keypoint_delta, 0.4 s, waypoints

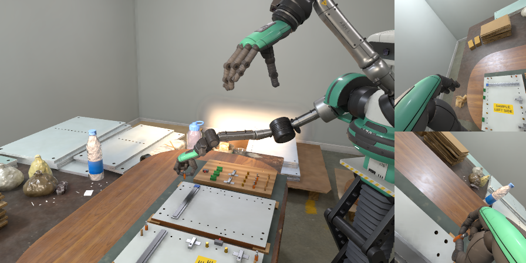R -43 629 1181, -5 100 2, -98 -5 21, 0, tips 18 35 106, 19 56 108, 7 44 64, -10 41 58, -22 41 53. L 127 117 672, 0 100 0, 97 0 24, 96, tips 15 12 123, 21 -106 124, 4 -106 125, -13 -107 122, -28 -104 102. Base. Camera 884, 1 33 94, 100 -2 0

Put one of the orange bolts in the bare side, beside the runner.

R496527497492499502501499500t500503499i500497499m500500500r500500500l500500500 L501500500 B500500500
